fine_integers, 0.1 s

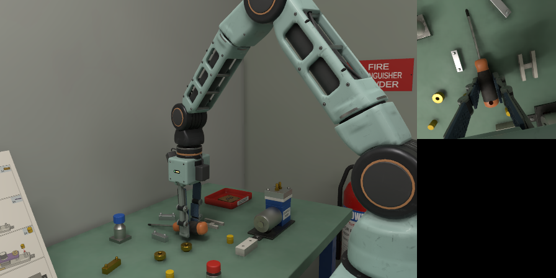R 511 -81 33, 2 0 -100, 1 -100 0, 31. Base. Camera -69 605 402, 59 -79 -16, -80 -60 -2
51068,-8050,3333,-31380,-215,-386,3081,0,0,0

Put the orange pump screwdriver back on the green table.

50983,-7997,2633,-31409,-215,-198,4800,-4,-18,-1
